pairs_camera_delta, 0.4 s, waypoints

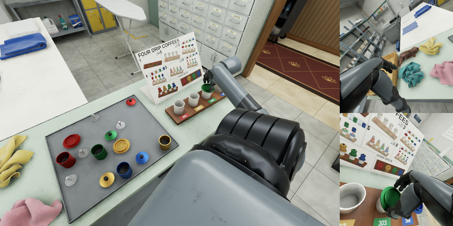R 221 -158 850, -1 62 78, -16 -78 61, 58, tips 17 9 124, 27 84 125, 6 84 124, -14 42 56. L -586 349 95, 1 64 77, 89 35 -30, 96, tips 17 13 122, 29 -106 123, 6 -107 125, -18 -107 121. Base. Head -52 50. Camera 659, 0 -64 -77

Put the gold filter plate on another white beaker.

R: position x=-30 y=-4 z=-36 rotation rx=-0.2 ry=-0.3 rz=-0.1 grip=-1 thumb thumb_x=+0 thumb_y=+2 thumb_z=+0 index index_x=+0 index_y=-1 index_z=+0 middle middle_x=+0 middle_y=-1 middle_z=+0 ring ring_x=+0 ring_y=-2 ring_z=+9 | L: position x=+0 y=+0 z=+0
